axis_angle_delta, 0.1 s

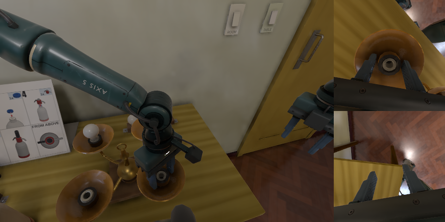R 401 -321 215, 1 0 -100, -76 -64 -1, 54. L 312 38 140, -11 -5 -99, -77 64 5, 52. Base. Camera 115 8 527, 77 7 -63, 9 -100 0

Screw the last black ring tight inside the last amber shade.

right position: 0.0 0.0 0.0
left position: 0.0 0.0 0.1; rotation: 0.21 -0.33 0.92 15.3; gripper: 4.0
base: 0.0 0.0 0.0
